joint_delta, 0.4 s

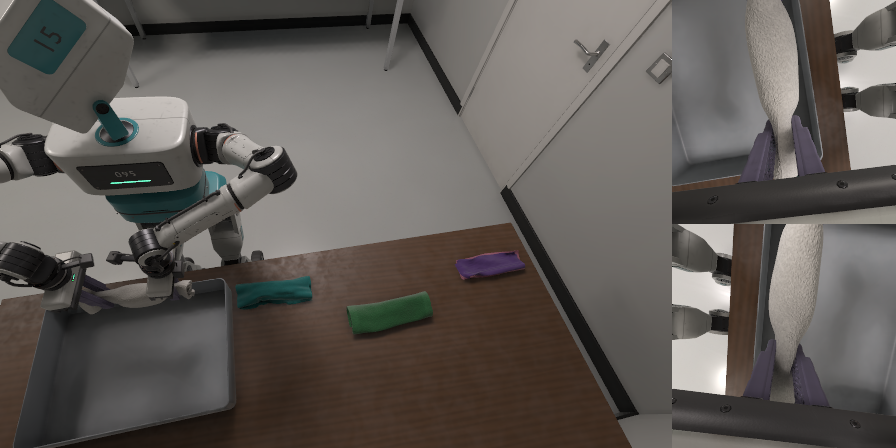R joints 120 32 -110 107 117 -73 -23, 413 -82 1002, 0 14 -99, 100 2 0, 21. L joints 125 31 -115 108 120 -69 -23, 411 86 1002, 0 -14 -99, -100 -2 0, 21. Torso joints 346. Base. Camera 762 419 1888, -50 13 -86, 14 99 6

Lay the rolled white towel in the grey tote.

R500503500503499501499498 L499498501498500500501498 B506500536
